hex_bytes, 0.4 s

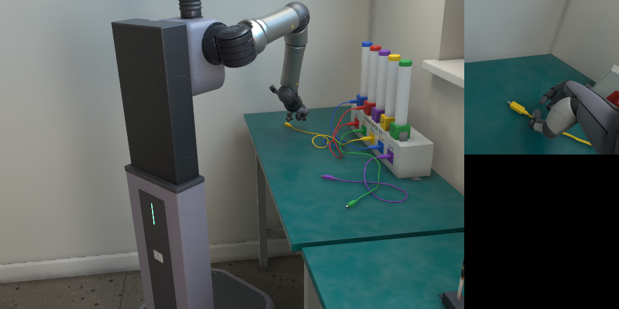R 207 618 1823, -25 86 45, 88 0 48, 7, tips 15 26 90, 15 53 92, 5 37 62, -8 34 56. Base. Camera 653, -2 38 92, 100 5 0

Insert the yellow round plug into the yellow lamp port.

7FF7FB828800800800E9F800800800800800800800800800800800800800800800
